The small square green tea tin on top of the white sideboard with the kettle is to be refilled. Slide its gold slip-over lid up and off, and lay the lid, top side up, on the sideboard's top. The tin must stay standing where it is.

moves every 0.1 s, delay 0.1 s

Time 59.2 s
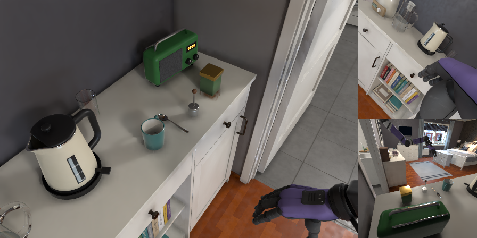C547 R550654317487599494408490539093t515490622i521603619m504605623r487605619l472601598e647624336

hold
B505500500
B517500500
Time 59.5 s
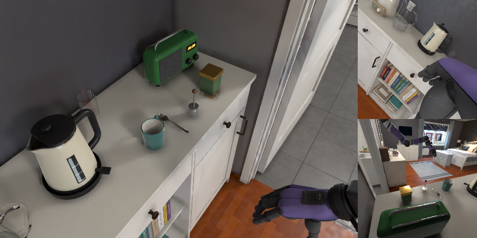C547 R550654317487599494408490539093t515490622i521603619m504605623r487605619l472601598e647624336

B534500500
B548500500
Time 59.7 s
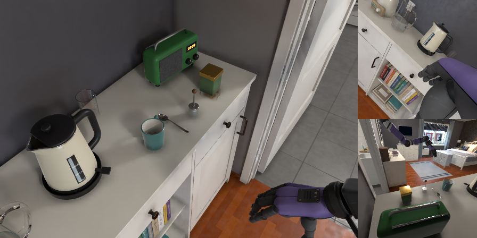C547 R547654319487599494408490539093t515490622i521603619m504605623r487605619l472601598e645624337

B556499500
B556499500
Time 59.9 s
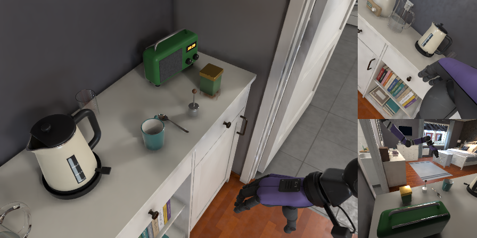C547 R538654326487599495409490539093t515490622i521603619m504605623r487605619l472601598e638624343

B550500500
B537500500
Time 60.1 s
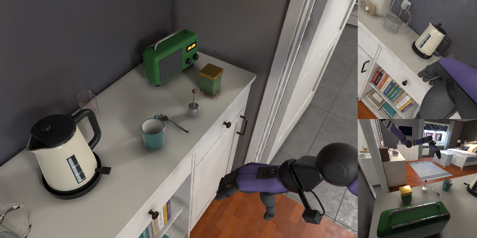C547 R529654333487599495409490539093t515490622i521603619m504605623r487605619l472601598e628624350

B520500500
hold
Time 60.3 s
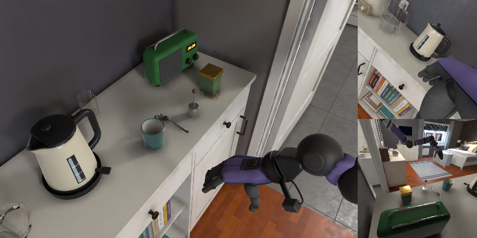C547 R523654337487599494409490539093t515490622i521603619m504605623r487605619l472602598e621624355

hold
hold
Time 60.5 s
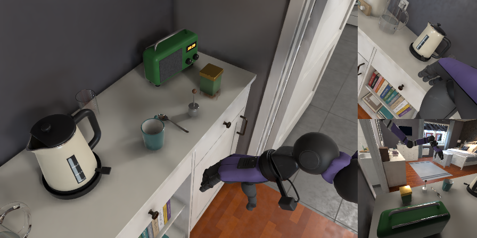C547 R522654337487599494408490539093t515490622i521603619m504605623r487605619l472602598e619624356

hold
hold
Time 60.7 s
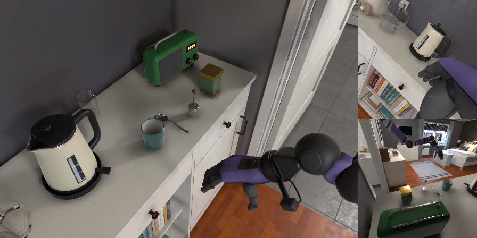C547 R523654337487599494408490539093t515490622i521603619m504605623r487605619l472602598e620624355

hold
R500500503502499502500
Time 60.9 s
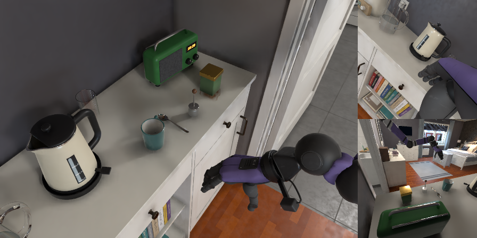C547 R523654337487599494408490539093t515490622i521603619m504605623r487605619l472601598e620624355

R499501508505498503500
R499503514508497505500
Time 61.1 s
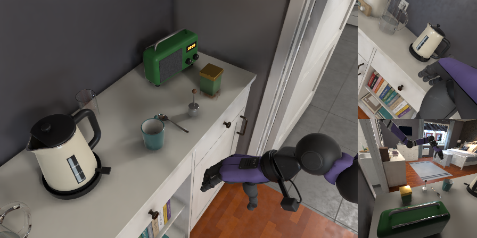C547 R523654337485599496408488538093t515490622i521603619m504605623r487605619l472602598e620625356

R498503519510495507500
R499503525513494509500
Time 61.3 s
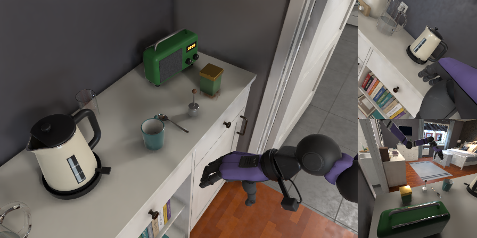C547 R522654341482598502408482535093t515490622i521603619m504605623r487605619l472602598e622626357

R499502529515493510500
R499502532516493511500
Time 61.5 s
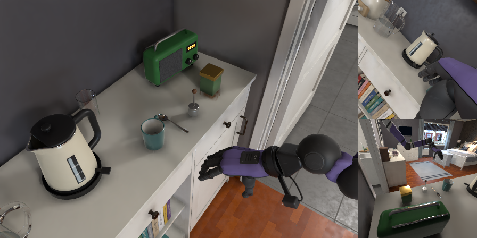C547 R521655346475596510408473529093t515490622i521603619m504605623r487605619l472602598e625630360

R499502534516493510500
R499503537516492509500
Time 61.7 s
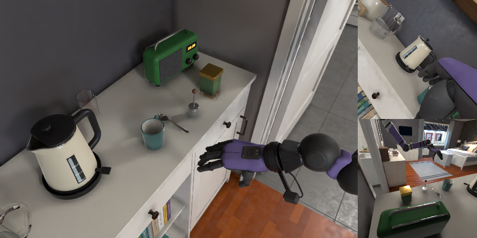C547 R521655353468593520409464520093t515490622i521603619m504605623r487605619l472602598e629635364

R499502538517492508500
R501503542517492508500
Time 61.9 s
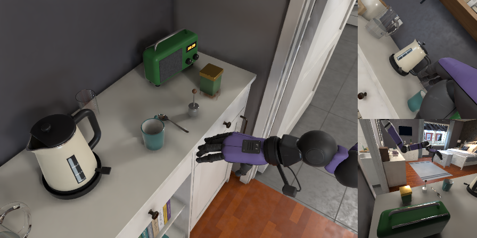C547 R520655361461588528410457511093t515490622i521603619m504605623r487605619l472602598e634639369

R500502543517492507500
R502504548517491506500
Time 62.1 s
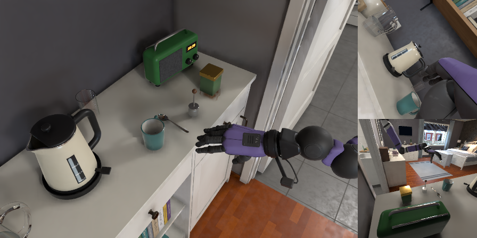C547 R520655370455582536413452500093t515490622i521603619m504605623r487605619l472602598e638643375

R503504549518491505500
R506505553518491504500
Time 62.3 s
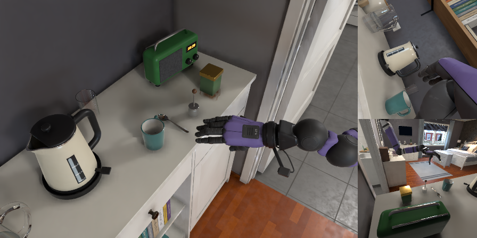C547 R520656380449575543415449489093t515490622i521603619m504605623r487605619l472602598e644646381

R506505554517491503500
R509506557515491501500
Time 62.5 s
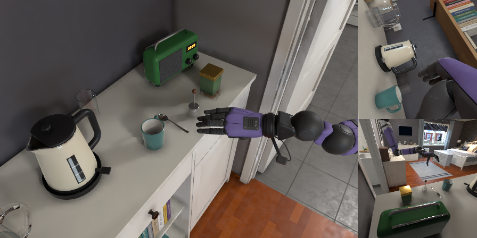C547 R521656391445568549417449477093t515490622i521603619m504605623r487605619l472602598e649649387

R510507557514491500500
R512506556513491499500
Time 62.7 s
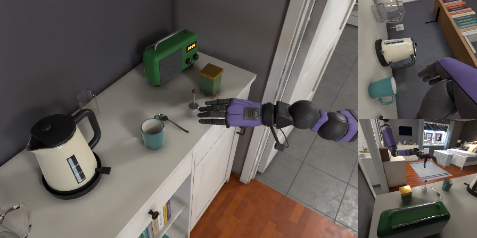C547 R523657403442562552419452467093t515490622i521603619m504605623r487605619l472602598e655651392

R514506555513491498500
R515505555512491497500
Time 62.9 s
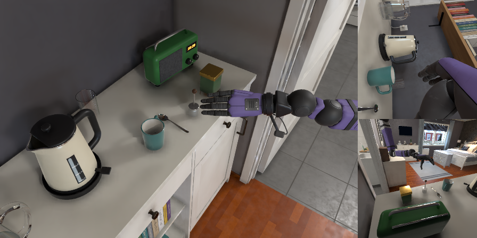C547 R525658414439558554421457457093t515490622i521603619m504605623r487605619l472602598e660652395

R516505556511492496500
R516505556509492495500
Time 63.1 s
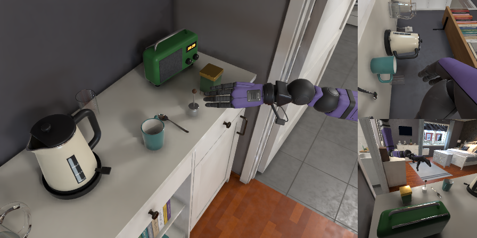C547 R529659426437555556422463449093t515490622i521603619m504605623r487605619l472602598e663652398

R516505555509493495500
R516506556509493494500
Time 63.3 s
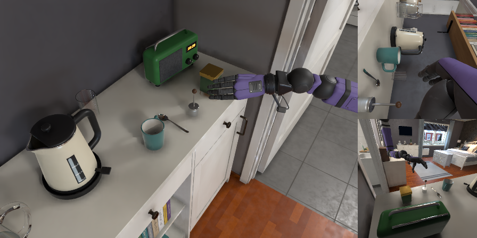C547 R532660437436553556424469443093t515490622i521603619m504605623r487605619l472602598e663652400

R516507555509492493500
R515507556509491492500
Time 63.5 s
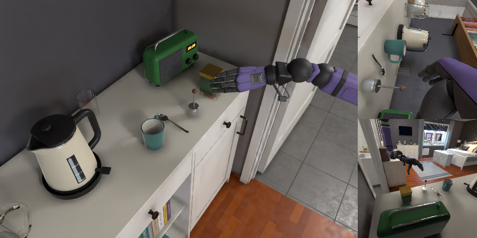C547 R536662448436552556426476437093t515490622i521603619m504605623r487605619l472602598e661651403

R514507554509491491500
R512508549508491491500
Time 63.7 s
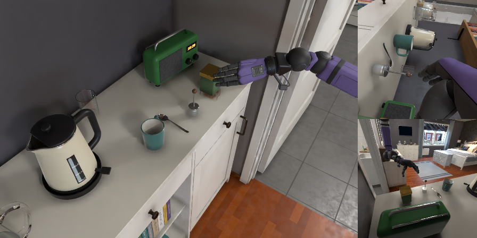C547 R539663460435552556429485431093t515490622i521603619m504605623r487605619l472602598e658650409

R509508542507490492500
R505506531505492493500
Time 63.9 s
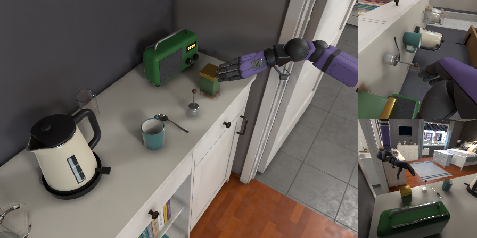C547 R541665469435552555433493426093t515490622i521603619m504605623r487605619l472602598e654648417

R503504520503494495500
R501502508
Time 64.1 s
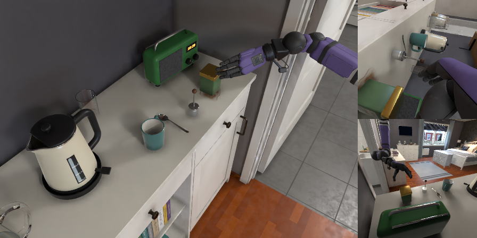C547 R542666475434553553437499423093t515490622i521603619m504605623r487605619l472602598e651645424

R500501503
hold
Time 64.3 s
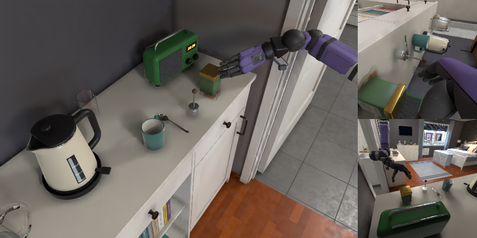C547 R542666477434554552438500421093t515490622i521603619m504605623r487605619l472602598e650644427

hold
hold
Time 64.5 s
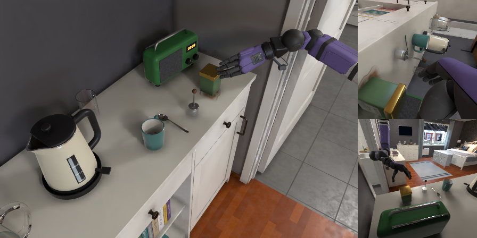C547 R542666477434554552438500421093t515490622i521603619m504605623r487605619l472602598e650644427

R496502502t500503500i500499500m500499500r500498500l500499501
R492505503t500508501i500496501m500498500r500495500l500497502
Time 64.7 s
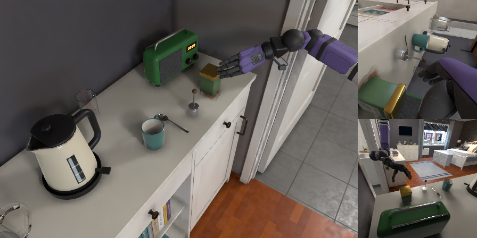C547 R542666477434554552438500421093t515490622i521603619m504605623r487605619l472602598e650644427

R487508506t500502500i500499500m500499500
R484511508t500506501i500497501m500498500r500495500l500496502
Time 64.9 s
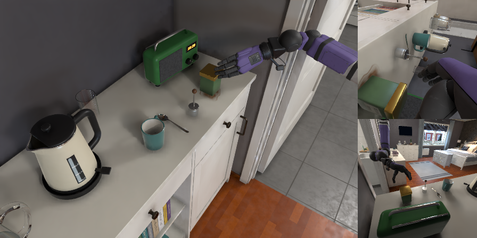C547 R540668477434554552438500421093t515495622i521601620m504604623r488602620l472600599e649643428

R480513511501500500500t500501499i500500501m500497500r500498500l500498501
R479514513t500502500i500498501m500495500r500498500
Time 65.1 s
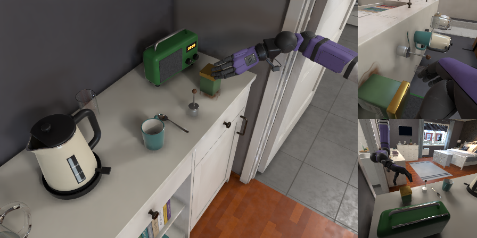C547 R536670479434554552438500422091t515496623i521601620m504603623r488599620l472597601e646642429

R481514513500501499500m500495500
R485511511i500497501m500497500
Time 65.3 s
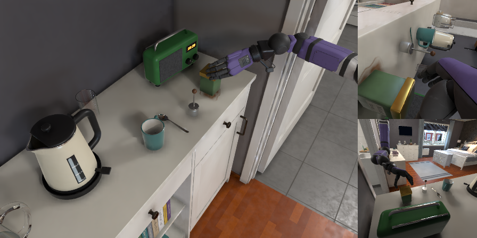C547 R532673482434554552438500422088t515497622i521600620m504600623r488599620l472597601e643640432

R490508507500500500500t500507500
R494505506t500500499
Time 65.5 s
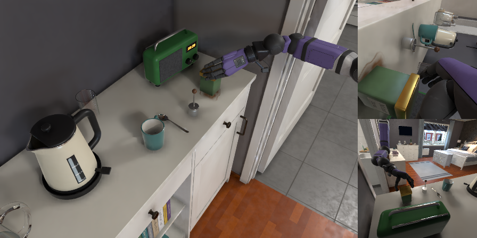C547 R529675484435554553437500422087t515497622i521598621m504598623r488598620l472597601e640637434

R496503504t500505500i500497500m500498500
Rt500497500i500499500m500499500
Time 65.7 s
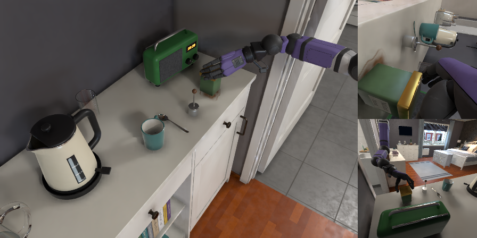C547 R528676485434554553438500422083t515500622i521597621m504598623r488598620l472597601e639636436

Ri500501500
Rt500503500i500492502m500496500r500496500
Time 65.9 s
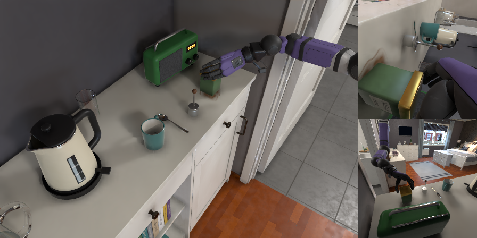C547 R528676485434554553438500422082t515500622i521596621m504597623r488598620l472597601e638636436

Rt500503500m500495500r500490500l501493503
Rt500504500m500495500r500496500
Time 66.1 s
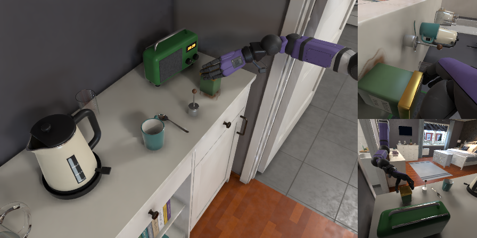C547 R528676485434554553438500422079t515500622i521593622m504595623r488596620l472597601e638636436

Rt500503500m500495500r500496500l500493503
Rt500499500i500499500m500499500r500496500l500498501
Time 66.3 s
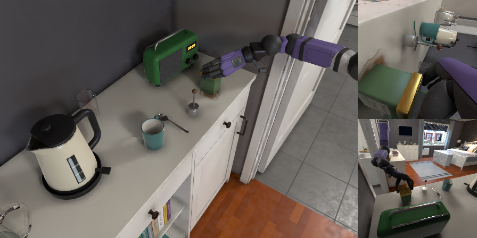C547 R528676485434554553438500422074t515501622i521589623m504592623r488591620l472591603e638636436

Rt500507500i500497500m500499500r500494500l500496501
Rt501514500i500493501m500498500
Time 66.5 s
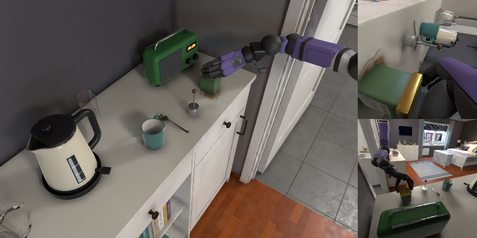C547 R528676485434554553438500422074t515501622i521589623m504591623r488589620l472590604e638636436

Rt501519499i500491501m500496500
Ri499491501
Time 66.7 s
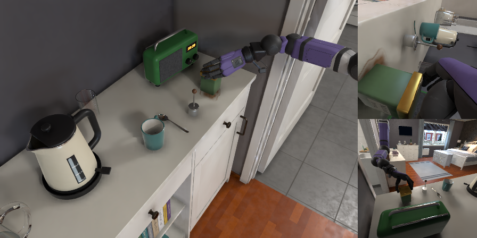C547 R528676485434554553438500422070t515504622i521588623m504590623r488586620l472587605e638636436

Rt501518499i499486501m500495500r500496500l500497501
Rm500495500
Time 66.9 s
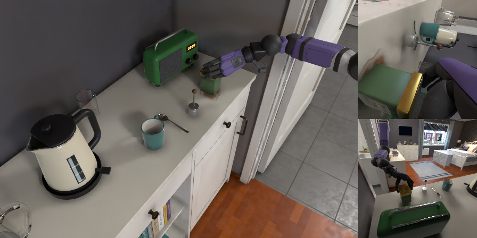C547 R528676485434554553438500422069t515505622i521588623m504588623r488586620l472586605e638636436

Ri500488501m500496500
Rt502516499i500491500m500499500
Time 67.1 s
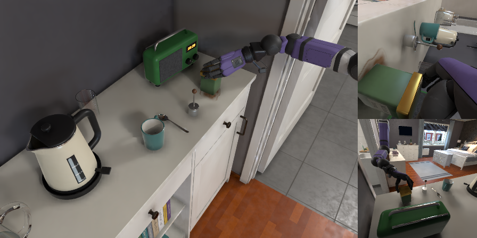C547 R528676485434554553438500422068t514504623i521586623m504587623r488583620l472584606e638636436

Rt502513499i500493500
R500499500t502508500i499495500m500501500
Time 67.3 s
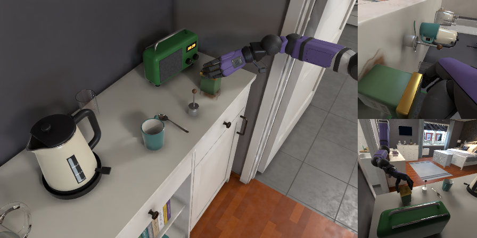C547 R528676485434554553438500422068t515504623i521587623m504587623r488582620l472584606e638636436

R500497500t501506499i499496500m500501500
R500495500t501504499i499496500m500501500
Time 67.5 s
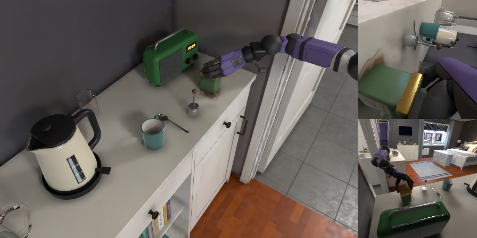C547 R528676485434554553438500422069t515504623i521587623m504588623r488582620l472584606e638636436

R500493500t500503499i500497500
R500491500t499502499
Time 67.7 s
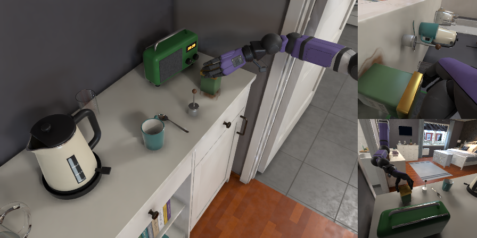C547 R528675485434554553438500422069t516504623i521588623m504588623r488582620l472584606e639636436

R500489500t499501500
R500488500t499502500
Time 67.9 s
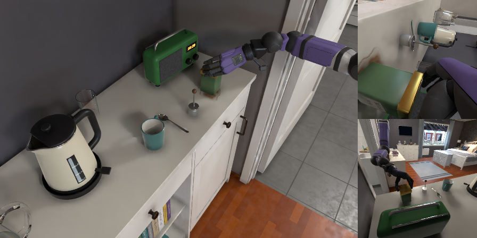C547 R528673485434554553438500422069t516504622i521588623m504589623r488582620l472584606e639636436

R500488500t500506500i500494501m500499500
R500489500
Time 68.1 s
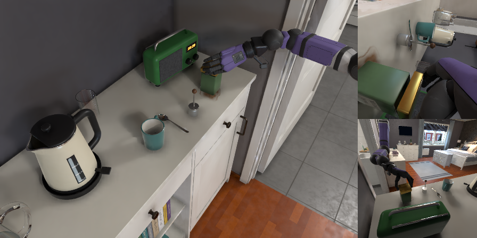C547 R528670485434554553438500422070t515504622i521588623m504589623r488582620l472584606e639636436

R500491500t500504500i500495501
R500494500t500503500
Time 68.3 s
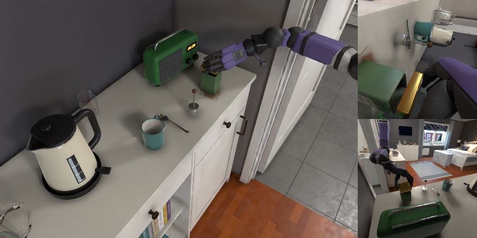C547 R528668485434554553438500422069t515504623i521589623m504588623r488582620l472584606e639636436

Rt500503499i500496500
Rt500502499
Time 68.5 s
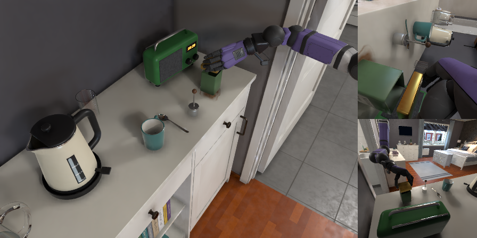C547 R528667485434554553438500422070t515503623i521588623m504588623r488582620l472584606e639636436

Rm500501500
Rt500505500i499495500m500500499
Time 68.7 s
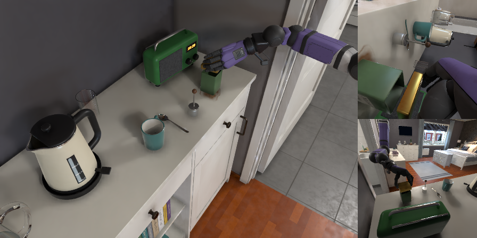C547 R528667485434554553438500422070t515503622i521588623m504588623r488582620l472584606e639636436

Rt500511500i499492501m500498500
R503499503500502500500t501518499i499489500m500496500
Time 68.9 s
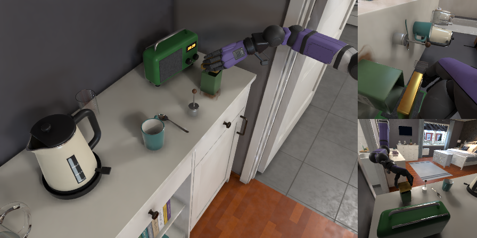C547 R528667485434554553438500422069t515504622i521588623m504588623r488582620l472584606e639636436

R507498506500504500500t501516499
R513498510500507500500t501511499i500492500m500498500
